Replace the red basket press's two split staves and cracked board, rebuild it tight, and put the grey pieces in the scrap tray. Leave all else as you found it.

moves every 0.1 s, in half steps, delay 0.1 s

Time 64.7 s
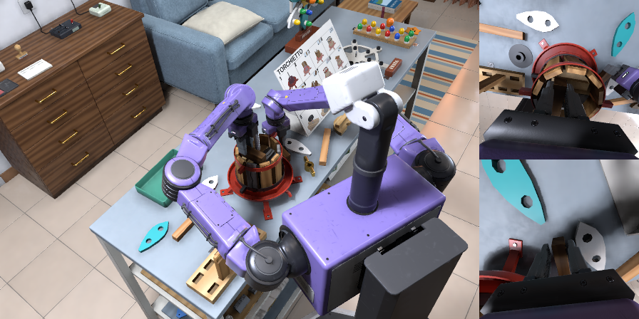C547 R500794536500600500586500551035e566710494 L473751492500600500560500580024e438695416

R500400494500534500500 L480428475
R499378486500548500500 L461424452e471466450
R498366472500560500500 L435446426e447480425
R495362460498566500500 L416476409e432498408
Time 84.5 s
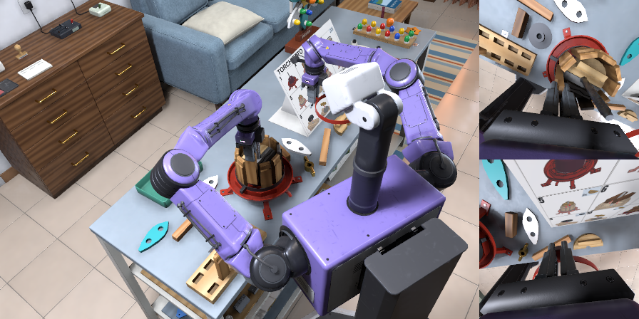C547 R535758558500600500557500582012e591693496 L478745477500600499532501595010e439676404

L500542500
L500540500
L500536498
L500532498502500500500
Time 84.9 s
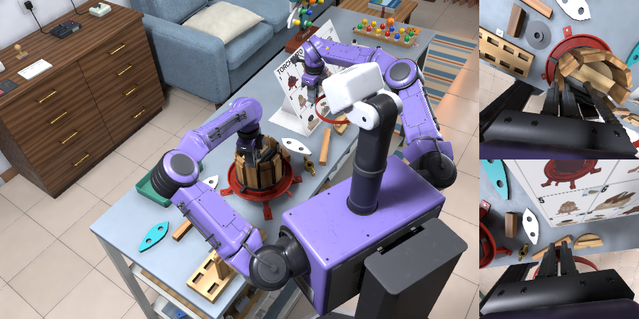C547 R535758558500600500557500582012e591693496 L478753477500600499532501595010e439679406

L500522500
hold
L500502500
hold
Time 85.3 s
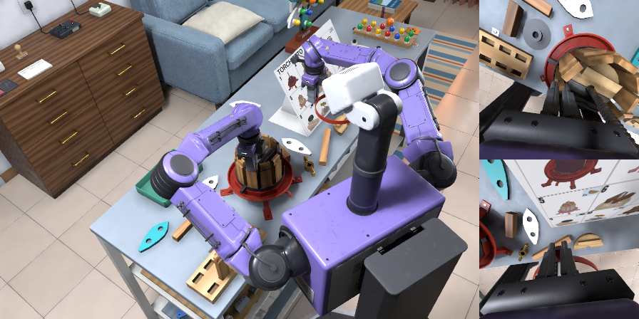C547 R535758558500600500557500582012e591693496 L478757477500600499532501595010e438680406

hold
L500500500500500500516
hold
hold
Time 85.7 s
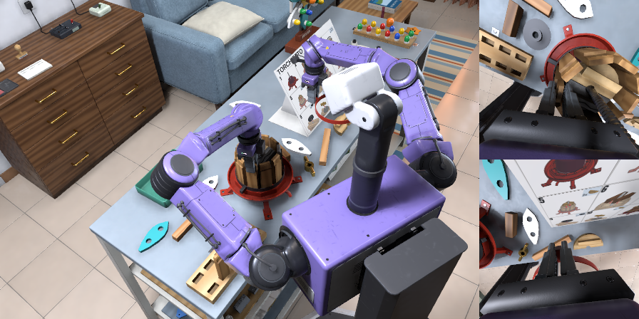C547 R535758558500600500557500582012e591693496 L478757477500600499532501595026e438680406

hold
L500486498
L500464498
L502444494508484497500e496478472
L503436486520454497500e490462447
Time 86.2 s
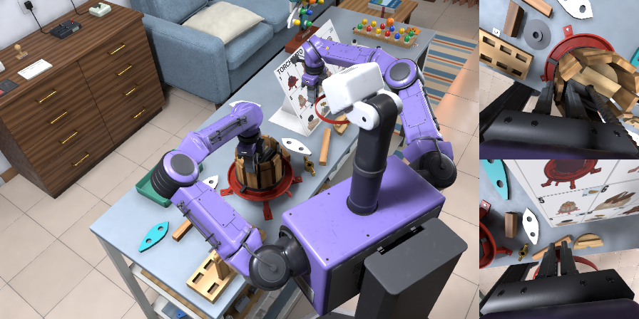C547 R535758558500600500557500582012e591693496 L478754477500600500531501595026e439678405

L513444483530426494500e494452434
L525456490537410490500e506446437
L545470509539406483500
L560482528540404475500
